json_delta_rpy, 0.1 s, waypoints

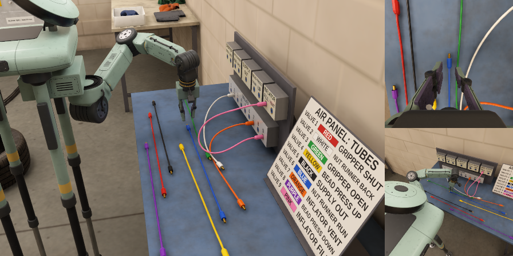R 602 10 79, 0 21 -98, 100 0 0, 28. Base. Camera 385 -1384 800, 14 86 -49, 98 -19 -4

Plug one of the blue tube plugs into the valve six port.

{"arm": {"position": {"x": 0.0, "y": 0.0, "z": -30.0}, "rotation": {"roll": 0.2, "pitch": -0.1, "yaw": -1.2}}, "base": {"forward": 0.1, "left": 0.2, "turn_left": 0.0}}
